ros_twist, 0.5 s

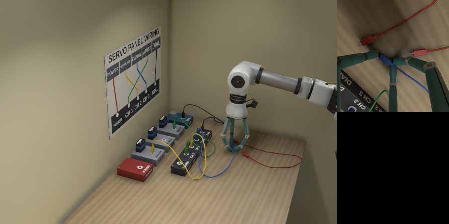R 430 -612 774, 1 -2 -100, -20 98 -2, 23, tips 0 -40 200, 6 3 200, -6 4 202. Base. Camera 394 702 1587, 19 -87 -46, -98 -22 1

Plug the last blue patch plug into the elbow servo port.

twist: {linear: {x: 0.000, y: 0.000, z: 0.000}, angular: {x: 0.00, y: 0.00, z: 0.00}}
gripper: {position: 0.018}
thumb: {thumb_x: 0.000, thumb_y: 0.013, thumb_z: -0.001}
index: {index_x: 0.000, index_y: 0.000, index_z: 0.000}
middle: {middle_x: -0.011, middle_y: 0.002, middle_z: -0.006}
cmd_vel: {linear: {x: 0.000, y: 0.000}, angular: {z: 0.000}}
